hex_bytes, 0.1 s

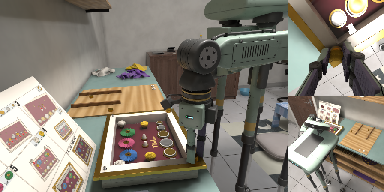R 110 308 394, 0 100 0, 51 0 86, 23. Base. Camera 383, -2 35 94, 100 5 0

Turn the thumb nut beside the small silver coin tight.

8008008008007FDA95FFF800800800
